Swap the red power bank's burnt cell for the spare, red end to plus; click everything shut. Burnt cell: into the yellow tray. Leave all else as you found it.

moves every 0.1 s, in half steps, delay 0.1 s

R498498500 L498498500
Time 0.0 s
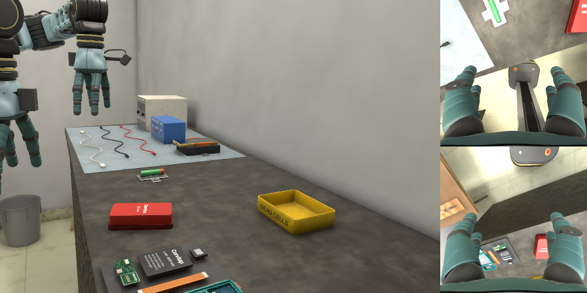C514 R423543366500600500489500599112t519434631i519566631m481566631r481434631e382478302 L425529450500600500511500401112t519566631i519434631m481434631r481566631e372485504

R496500502502498500500
R490502514510494504500
R479504532524488510500e498504496
R467500559542480515500e496506492
R459492581560474519500e494510488
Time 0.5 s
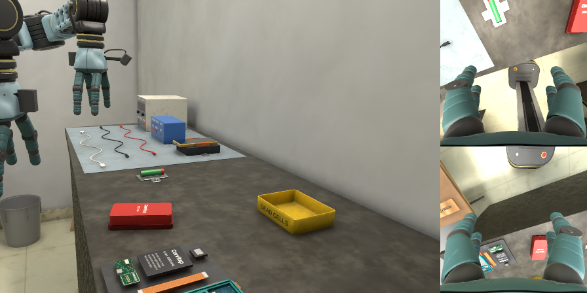C514 R421544369497600506486494599112t519434631i519566631m481566631r481434631e382478301 L425529450500600500511500401112t519566631i519434631m481434631r481566631e372485504

R458476603580472517500e492518482
R468452617598478510500e488520478
R490424618610490498500e484526472
R528400606616508486500e479528468
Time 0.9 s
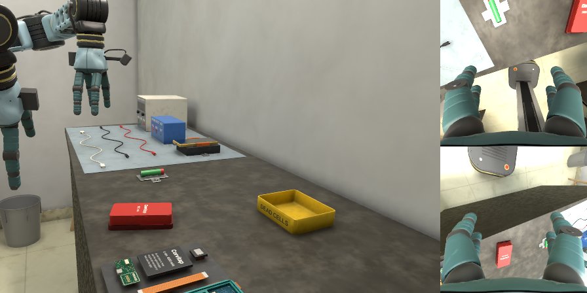C514 R414540386483587546474451583112t519434631i519566631m481566631r481434631e381480298 L425529450500600500511500401112t519566631i519434631m481434631r481566631e372485504

R571388575612532474500e477530468
R615392532597558466500e473530466
R650418480573580463500e471532466
R665460427543596469500e469534467
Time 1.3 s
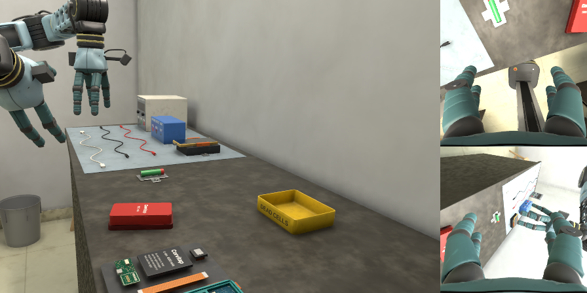C514 R424521403501541591472413540112t519434631i519566631m481566631r481434631e377484293 L425529450500600500511500401112t519566631i519434631m481434631r481566631e372485504

R658514383514604482500
R630564356486600498500e470534471
R589602344466588515500e472526476
R543630349453570531500e474524478
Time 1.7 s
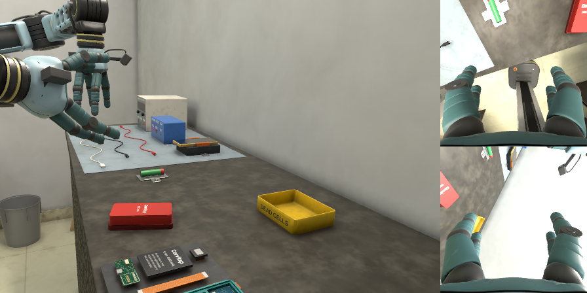C514 R453519386557523579482410539112t519434631i519566631m481566631r481434631e372490287 L425529450500600500511500401112t519566631i519434631m481434631r481566631e372485504

R500636366449550543500e478520484
R470624390453534547500e480514486
R455606417461520545500e486512490
R455578443471510536500
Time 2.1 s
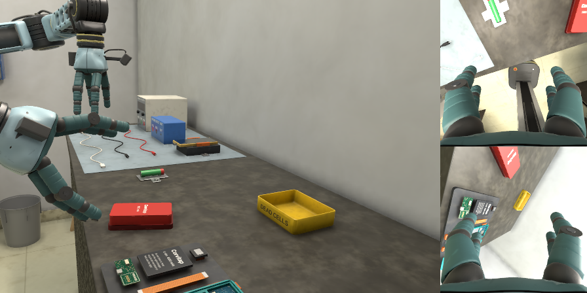C514 R458542361571554545517425564112t519434631i519566631m481566631r481434631e367494284 L425529450500600500511500401112t519566631i519434631m481434631r481566631e372485504

R465550467480504524500
R480524484
hold
hold
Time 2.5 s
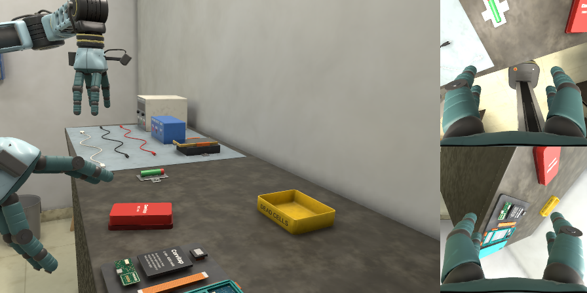C514 R452554353562571534531438572112t519434631i519566631m481566631r481434631e365495283 L425529450500600500511500401112t519566631i519434631m481434631r481566631e372485504

R498498500500500502500
hold
hold
B505497499
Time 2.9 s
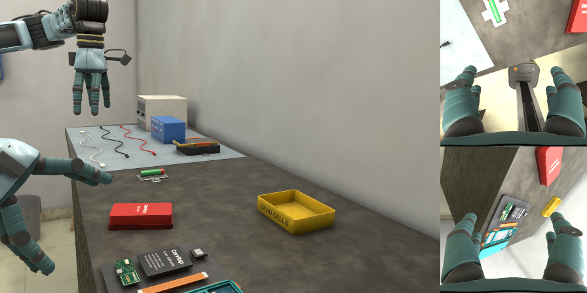C514 R452554353561572533532439572112t519434631i519566631m481566631r481434631e365495283 L425529450500600500511500401112t519566631i519434631m481434631r481566631e372485504

B515492496
B527485494
L508504496 B537480492
B545476490
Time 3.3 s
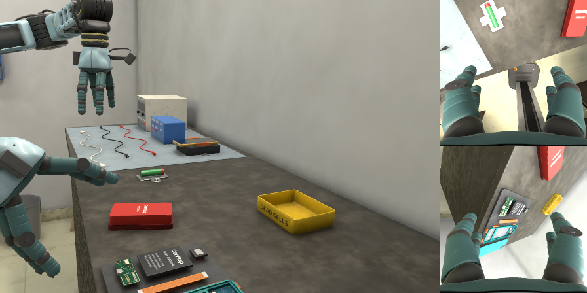C514 R456553350562571532533439572112t519434631i519566631m481566631r481434631e370495280 L431529447500600500510500400112t519566631i519434631m481434631r481566631e379485500

B549473488
B549472488
B546474489
B541477490
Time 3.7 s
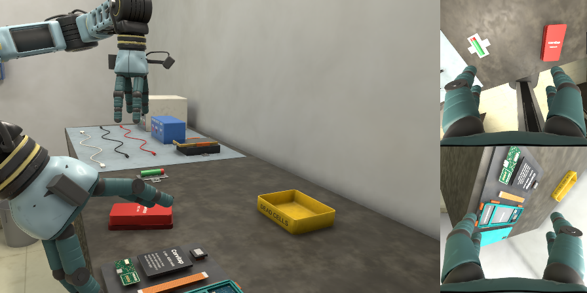C514 R478554335562572531536439571112t519434631i519566631m481566631r481434631e388495269 L456530433500600500507500400112t519566631i519434631m481434631r481566631e404485489

B534482492
B524487495
B513493497
hold
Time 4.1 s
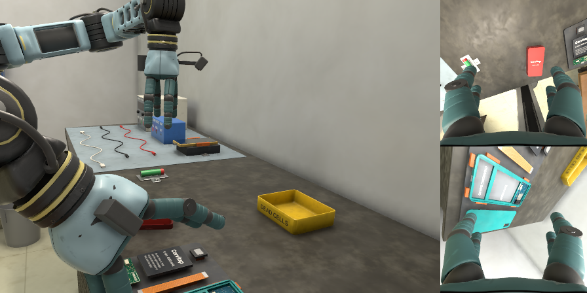C514 R492554324563572529537439570112t519434631i519566631m481566631r481434631e400495260 L472530422500600500504500400112t519566631i519434631m481434631r481566631e421485480

hold
hold
hold
hold
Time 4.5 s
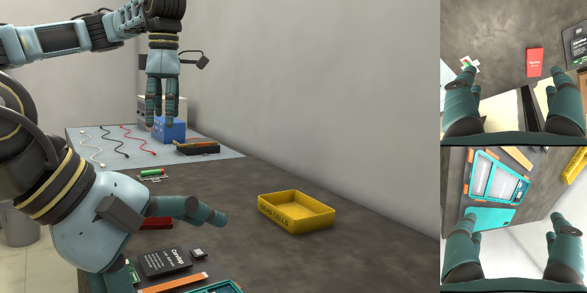C514 R491553324564571529537439570112t519434631i519566631m481566631r481434631e400495259 L472529423500600500504500400112t519566631i519434631m481434631r481566631e422485480

hold
hold
hold
R490498512498496502500t500507500i500493500m500493500r500507500 L498502500t500493500i500507500m500507500r500493500
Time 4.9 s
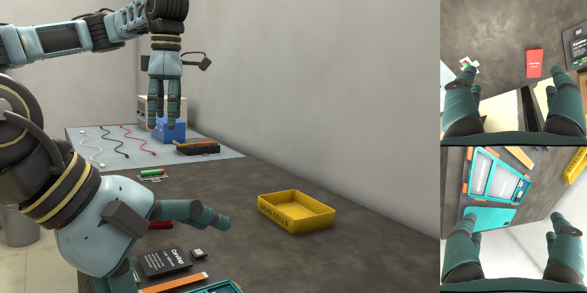C514 R492554323563572529537439570112t519434631i519566631m481566631r481434631e401495259 L473530422500600500504500400112t519566631i519434631m481434631r481566631e423485479

R482500526494492506500t500512500i500488500m500488500r500512500e516502508 L502508496t500488500i500512500m500512500r500488500
R467500553488486510500t500512500i500488500m500488500r500512500 L506518492500498502500t500488500i500512500m500512500r500488500
R451502575482478516500t500511500i500489500m500489500r500511500 L508528486500496504500t500489500i500511500m500511500r500489500
R434502601476470520500t500511500i500489500m500489500r500511500 L512538480500496504500t500489500i500511500m500511500r500489500
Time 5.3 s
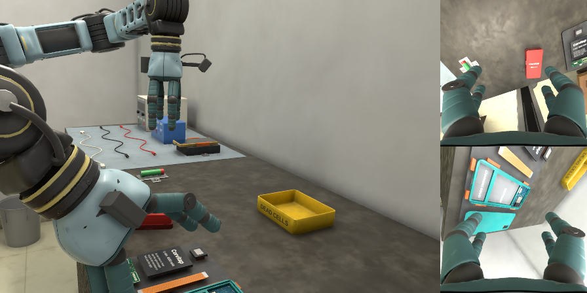C514 R490554327560575529536442573095t519445631i519556632m481556632r481444632e402495260 L473531421499600500504500400095t519555631i519444631m481444631r481556631e423486479

R424502617474466524500t500504501i500494501m500494501r500506501 L516548476498496504500t500489500i500511500m500511500r500489500
R418502625472464528500t500517500i500473499m500473499r500527499e587452571 L521558470498494506500t500497500i500506500m500506500r500494500
R416502627470462528500t500500499i500499500m500499500r500501500e594448590 L523566466498492506500t500484499i500526498m500526498r500474498
R416504627470462528500t500516498i500477497m500477497r500523497e594452608 L523566464498492506500t500496500i500506500m500506500r500494500
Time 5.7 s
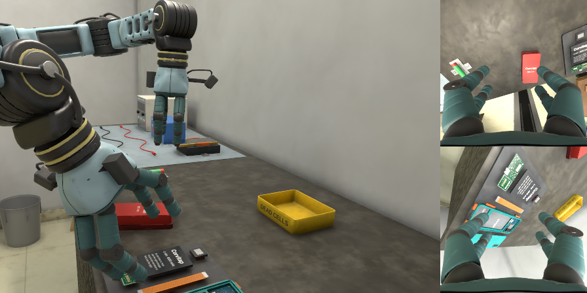C514 R477555346543586527528459587072t519456632i519544632m481544632r481456632e414489268 L476539417496600500507500400072t519544631i519455631m481455631r481545631e427489474

R416504629470462528500t500495499i500508499m500508499r500492499e590462621 L521564466498494506500t500480497i500528495m500528495r500472495
R416504631472462528500e582472633 L513554468498494506500t500506500i500491500m500491500r500509500
R416504631472462528500e572484645 L506546472500494504500t500507500
R418504625472462528500e558494649 L498536474500496502500
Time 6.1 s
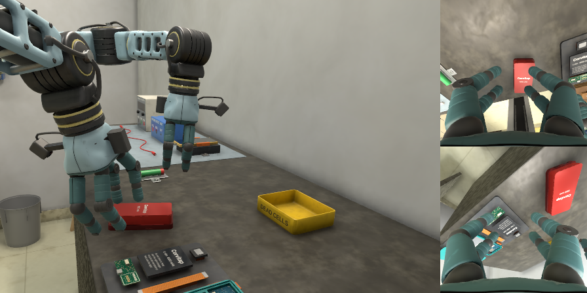C514 R462556369523596517512480597063t519459631i519538632m481538632r481462632e430481289 L480551411491600499512500401040t519530630i519474630m481474630r481526630e432494466

R424504617474464526500e542502643 L488530476
R446504597480470522500 L480522478
R471506574486478516500i500501500m500501500r500499500 L474518478
R501510556492488510500 L470514481
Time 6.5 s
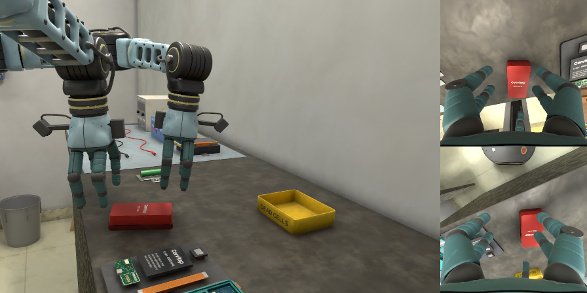C514 R448557389505600503492497600072t519456631i519544631m481544631r481456631e438480314 L479557406490599499513500401066t519541631i519459631m481459631r481541631e433497463

R523514544 L470510481
R533514533 L474506484
R532512521 L480504490
R520506512
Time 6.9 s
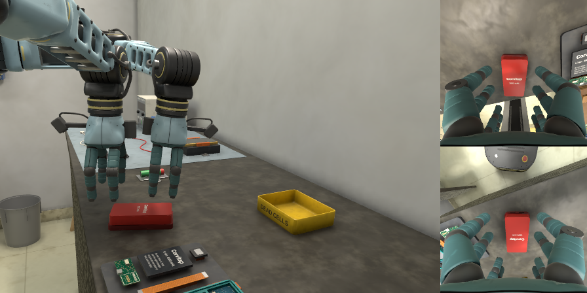C514 R451559398499600499487501599072t519456631i519544631m481544631r481456631e440484326 L475559403490600499513500401066t519541631i519459631m481459631r481542631e433497464

hold
hold
hold
hold
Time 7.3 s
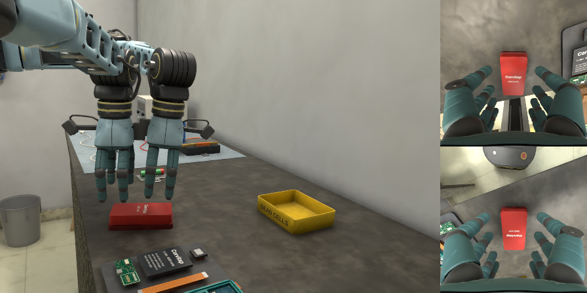C514 R453560400500600500487500599072t519456631i519544631m481544631r481456631e440486327 L473559403490599499513500401066t519541631i519459631m481459631r481542631e433497464

hold
L496498498
R498498498
hold
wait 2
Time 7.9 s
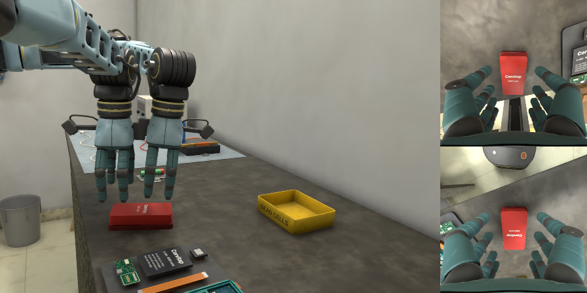C514 R453560400500600500487500599072t519456631i519544631m481544631r481456631e440486327 L473559403490599499513500401066t519541631i519459631m481459631r481542631e433497464

R504510500 L498506498
R510524500 L498516498
R514538502 L498530500
R516546502e504526516 L500538500
R512550502e502522512 L498536500500500500500
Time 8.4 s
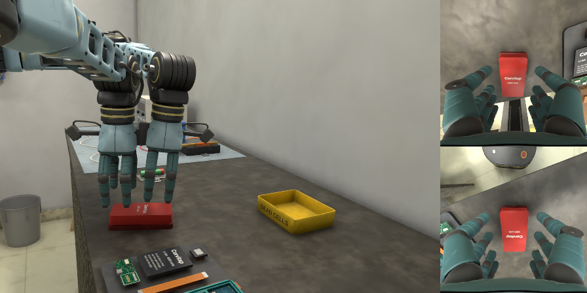C514 R455564400500600500487500599072t519456631i519544631m481544631r481456631e441488328 L473562403490599499513500401066t519541631i519459631m481459631r481542631e433499464

R508550500 L496532498
R502544500 L494528498
R500536500 L494528498
R500526498 L496526498
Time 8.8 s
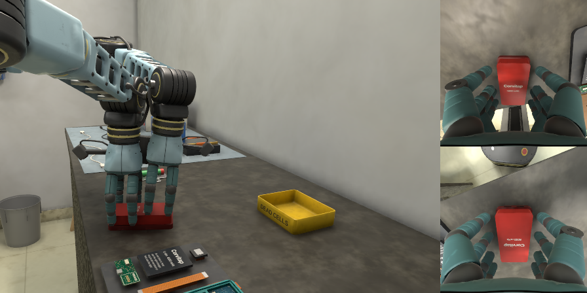C514 R457573401500600500487500599072t519456631i519544631m481544631r481456631e441492330 L473568403490599499513500401066t519541631i519459631m481459631r481542631e433501464

R500520498 L496522498
R498512498
hold
L498500500
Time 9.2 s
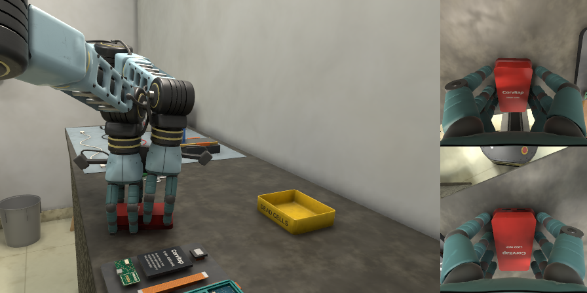C514 R457576401500600500487500599072t519456631i519544631m481544631r481456631e441494331 L473572402490599499513500401066t519541631i519459631m481459631r481542631e433503463

L498500500
hold
Rt500506500i500494500m500494500r500506500 Lt500494500i500506500m500506500r500494500
Rt500513500i500488500m500488500r500512500 Lt500488500i500512500m500512500r500488500
Lt500488500
Rt500501500i500497500m500497500r500503500 Lt500497499i500505499m500505499r500495499
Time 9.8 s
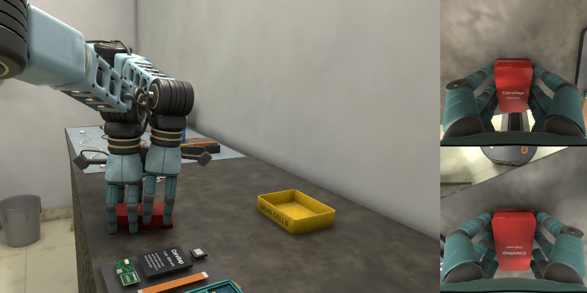C514 R457576401500600500487500599065t519460631i519542631m481541631r481458631e441494331 L473572402490599499513500401057t519536631i519463631m481463631r481537631e433503464

Rt500513498i500478497m500478497r500520497 Lt500483496i500527493m500527493r500475493
Rt500528492i500457486m500457486r500541487 Lt500469489i500546480m500547480r500456481
Rt500539485i500444473m500444473r500554474 Lt500462485i500554471m500554471r500448472
Rt500538486 Lt500464485
Rt500536487r500552475 Lm500554471
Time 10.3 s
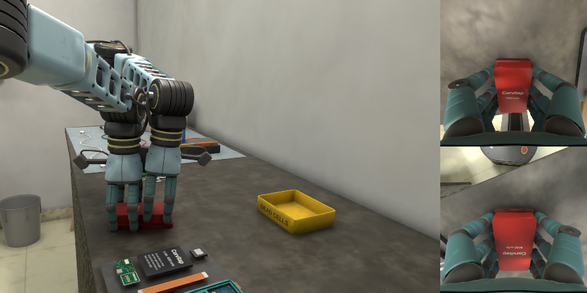C514 R457576401500600500487500599057t519464630i519538631m481538631r481464631e441494331 L472573403490599499513500401051t519533630i519465631m481465631r481533631e433503464

R498504498 L500494498r500450473
L500488498t500465486
L500484498
L500480498
L498476498
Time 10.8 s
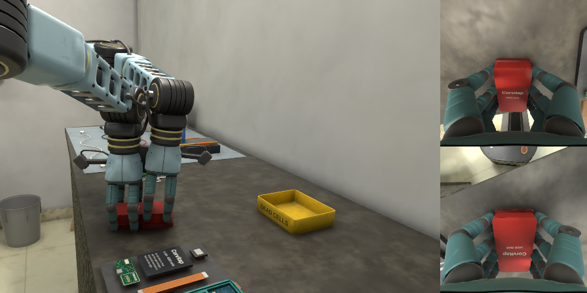C514 R457576401500600500487500599057t519465630i519538631m481537631r481465631e441494330 L473572403490599499513500401051t519532630i519465631m481465631r481532631e433503464

L498474498
hold
L498496502
hold
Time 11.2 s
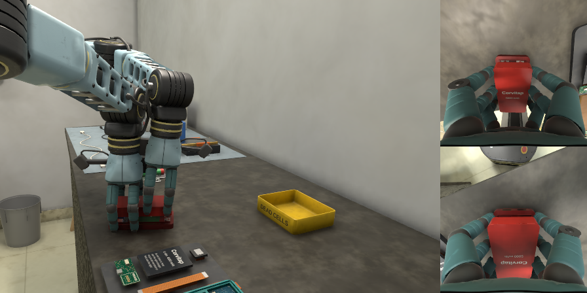C514 R457576401500600500487500599057t519465630i519538631m481537631r481465631e441494331 L473568402490599498513500401051t519532630i519465631m481465631r481532631e433502464

hold
hold
R498500500500500500500
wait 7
Rt500535488i500447475m500447475r500550477 L500498500
Rt500517497i500472494m500472494r500526494 L510494500
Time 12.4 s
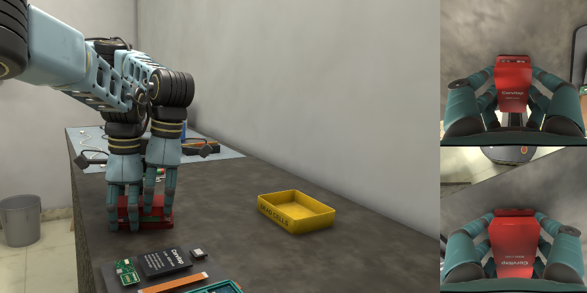C514 R457576401500600500487500599057t519465630i519538631m481537631r481464631e441494331 L473568403490599499513500401051t519532630i519465631m481465631r481532631e433502464

Rt500499500i500501500m500501500r500499500 L522488502
Rt500498500i500502500m500502500r500498500 L540480503
Rt500496500i500504500m500504500r500496500 L554478509
Rt500491500i500508500m500508500r500491500 L562478523
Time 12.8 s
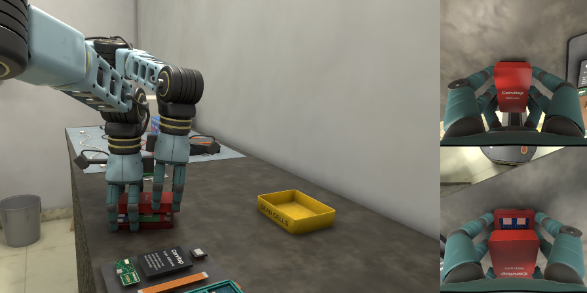C514 R457576401500600500487500599062t519462630i519540631m481540631r481462631e441494331 L478566403489599499513500401051t519532630i519465631m481465631r481532631e434501462

Rt500490500i500509500m500509500r500490500 L557482543
Rt500494501m500509500r500490500 L525490576
Ri500501500m500503500r500493500 L492498602
R498498500m500499500r500495500 L468502613
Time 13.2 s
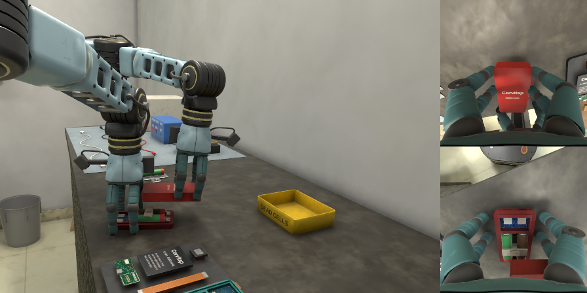C514 R458577401500600500487500599079t519453631i519548631m481549631r481453631e441494331 L486564412489599498513500401051t519532630i519465631m481465631r481532631e434501461

Rt500501500i500498500m500497500r500499500 L462506607
Rm500497500r500503500 L465524579
L473542548
R498490496i500499500 L484546520
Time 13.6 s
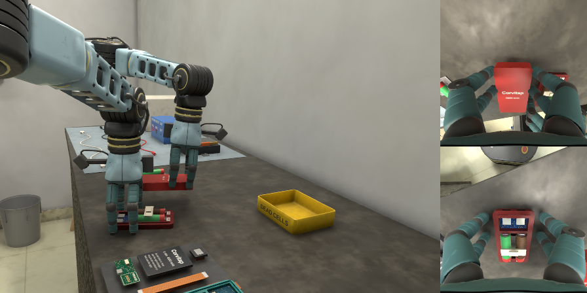C514 R457576401501600500486500599077t519454631i519547631m481547631r481451631e441494331 L480566430490599498514499401051t519532630i519465631m481465631r481532631e427501477

R496480494 L492542506
R488464496502500490500 L494530500
R480454496502500476500 L496522498
R476454496503500460500 L496512498
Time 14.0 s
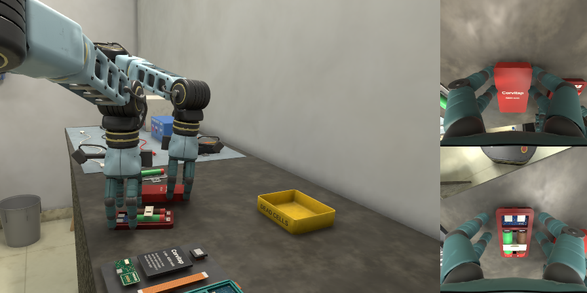C514 R457572401504600501487500599076t519454631i519546631m481546631r481453631e441492329 L479574432490599498513500401051t519532630i519465631m481465631r481532631e425504479

R480464494505500448500
R484476496507500442500e482438512
R488486496509500442500e480446526
R492492498507500452500
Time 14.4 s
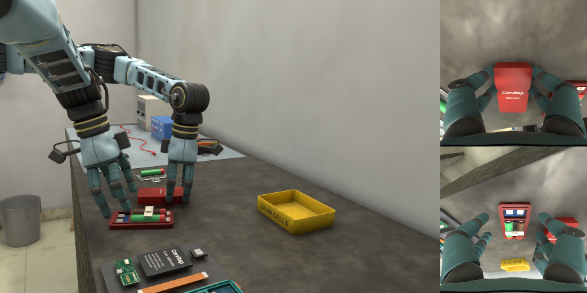C514 R454566400535594504487501599076t519454631i519546631m481546631r481453631e439481329 L479575432490599499513500401051t519532630i519465631m481465631r481532631e425505479

R496496498505500466500
hold
R498498498502500492500
R498498498500500498500
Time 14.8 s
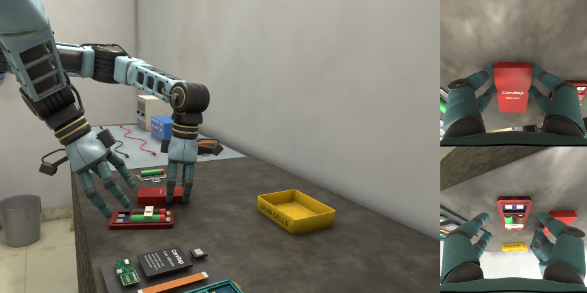C514 R454566400552585507487500599076t519454631i519546631m481546631r481453631e437476333 L479575432490599498513500401051t519532630i519465631m481465631r481532631e425505479

hold
hold
Rm500492500r500508500
Rm500481500r500519500
Rm500485502r500515502
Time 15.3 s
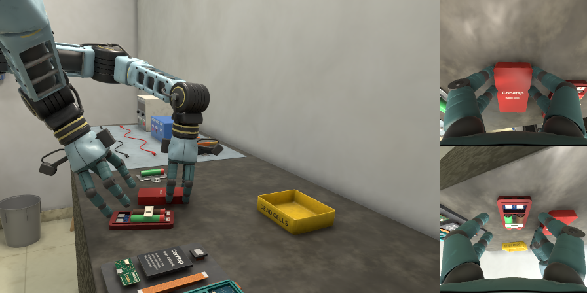C514 R454565400553585507487500599076t519454631i519546631m481543631r481457631e436476334 L479575432490599498513500401051t519532630i519465631m481465631r481532631e425505479

Rm500487502r500513502
Rm500487501r500512501
Rm500486500r500514500
Rm500485499r500514499
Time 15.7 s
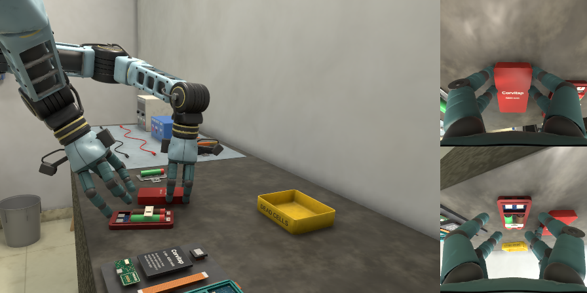C514 R454565400552585507487500599076t519454631i519546631m481525633r481474633e436476334 L479575432490599498513500401051t519532630i519465631m481465631r481532631e425505479

Rm500487498r500514498
hold
hold
Rr500503500
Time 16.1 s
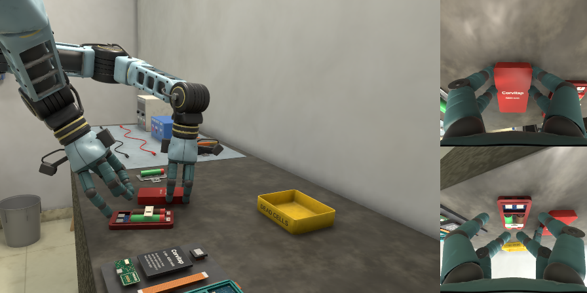C514 R454565400552585507487500599076t519454631i519546631m481511631r481488631e436476334 L479575432490599498513500401051t519532630i519465631m481465631r481532631e425505479

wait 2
Lt500481496i500531491m500531491r500471492
Lt500500499i500500499m500500501r500500501
Lt500502500i500498500m500498500r500502500
Lt500504500i500496500m500496500r500504500
Lt500506500i500494500m500494499r500507499
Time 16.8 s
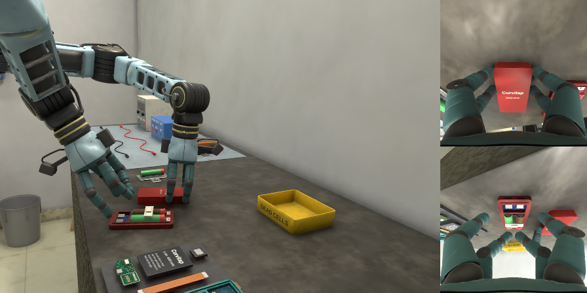C514 R454565400552585507487500599076t519454631i519546631m481510631r481490631e436476334 L479575432490599498513500401056t519535630i519463631m481463631r481535631e425505479

Lt500507501r500507500
Lt500504501i500497500m500498500r500504500
hold
L498492498i500501500
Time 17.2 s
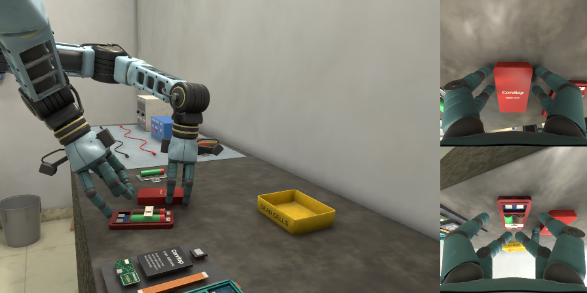C514 R454565400552585507487500599076t519454631i519546631m481510631r481490631e436476334 L479575432490599498513500401067t519541631i519458631m481458631r481541631e425505479

L498482498
L498468496
L496452492
L492452472500500498500
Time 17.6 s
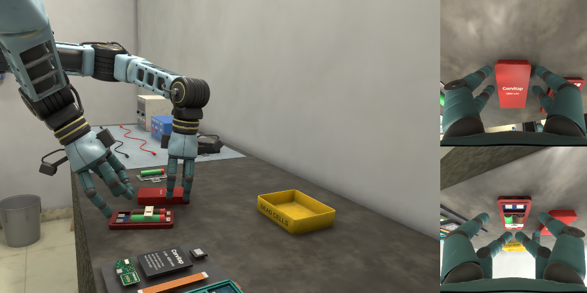C514 R454565400552585507487500599076t519454631i519546631m481510631r481490631e436476334 L479571431490599498513500401066t519541631i519459631m481459631r481541631e425504479

L487464444502500494500
L483482414502500490500e521488468
L478492394502500488500e527492454
L476498394502500488500e529492448
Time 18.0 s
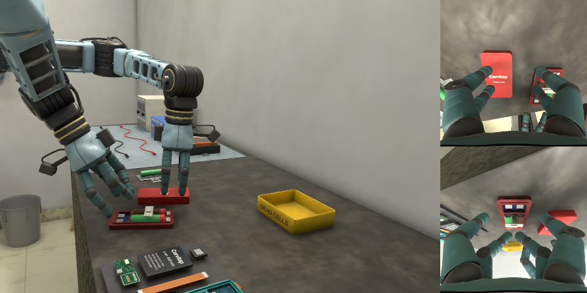C514 R454565400553585507487500599076t519454631i519546631m481510631r481490631e436476334 L477566421494600499513500401066t519541631i519459631m481459631r481541631e427501477

L478500404500500490500
L481502426500500492500
L483506448
L488508470
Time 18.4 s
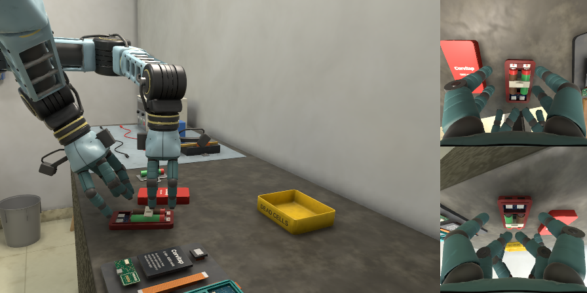C514 R454565400552585507487500599076t519454631i519546631m481510631r481490631e437476334 L474566405500600500513500401066t519541631i519459631m481459631r481541631e431500468

hold
hold
L498500498
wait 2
R504502500 L498502500
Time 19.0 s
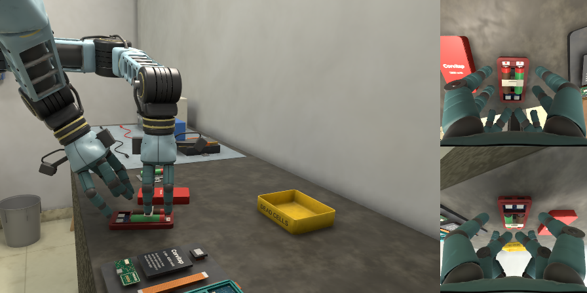C514 R454565400552585507487500599076t519454631i519546631m481510631r481490631e437476334 L473567403500600500513500401066t519541631i519459631m481459631r481541631e432500466

R514508502 L498506500
R524514504500502500500 L500512500500502500500
R532520505 L500516500
R532520503 L500520500
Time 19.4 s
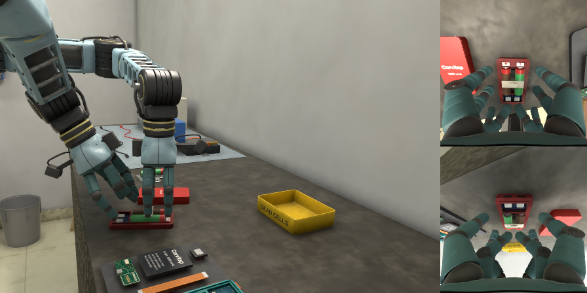C514 R457567401552585507487500599076t519454631i519546631m481510631r481490631e437478334 L473569403500600500513500401066t519541631i519459631m481459631r481541631e432501466

R526520504 L498520500
R518518502 L498516498
R512516500 L498512498
R506510500
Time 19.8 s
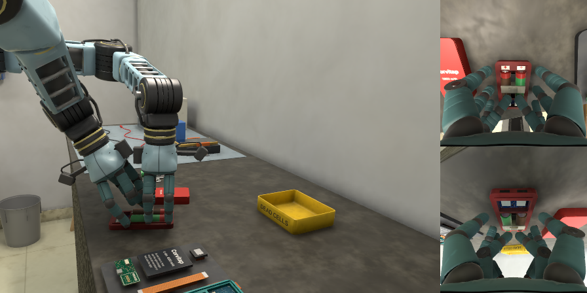C514 R462571402552585506488500599076t519454631i519546631m481510631r481490631e438481335 L473572403500600500513500401066t519541631i519459631m481459631r481541631e432502466

L498502500
L498500500500502500500
hold
hold
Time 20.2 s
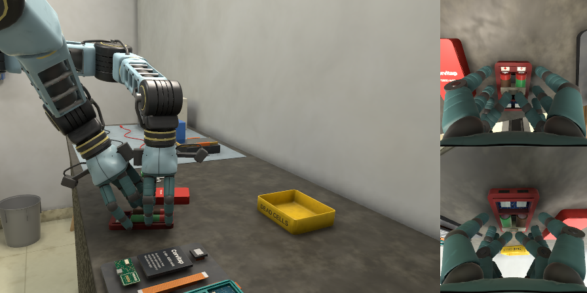C514 R463572402552585506488500599076t519454631i519546631m481510631r481490631e438482335 L473573403500600500512500401066t519541631i519459631m481459631r481541631e432503466

Lt500494500i500506500m500506500r500494500
Lt500488500i500513500m500512500r500488500
Lt500488500m500512500r500488500
Lt500498500i500504500m500504500r500496500
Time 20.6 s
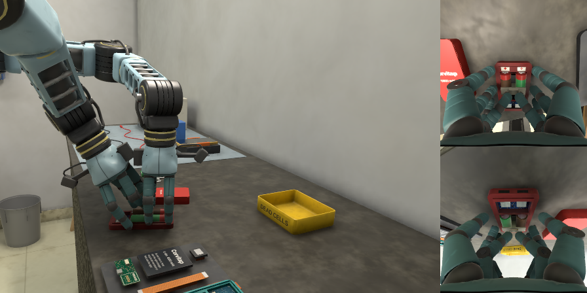C514 R463572402552585506488500599076t519454631i519546631m481510631r481490631e438482335 L473573403500600500512500401051t519533631i519466631m481466631r481534631e432503466

Lt500493499i500512498m500512498r500488498
Lt500497500i500504500m500504500r500496500
Lt500491498i500512497m500513497r500488497
Lt500488497i500517495m500521494r500480494
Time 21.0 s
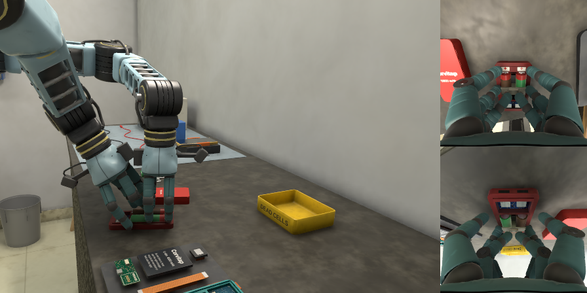C514 R463572402552585506488500599076t519454631i519546631m481510631r481490631e438482335 L473573403500600500512500401036t519527631i519475630m481471631r481528631e432503466

Lt500502500i500497501m500501500r500499500
L498500498t500506502r500500501
L498504498
L498506498m500502500
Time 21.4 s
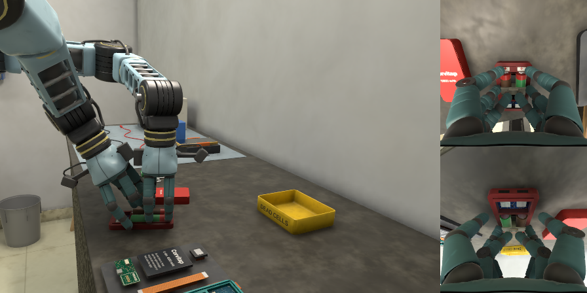C514 R463572402552585506488500599076t519454631i519546631m481510631r481490631e438482335 L473573403500600500512500401034t519526631i519476630m481471631r481529631e432503466

L498508498
Lm500503500r500498500
hold
Li500498501
Lm500504500r500498500
hold
Lt500495500i500504500m500502500
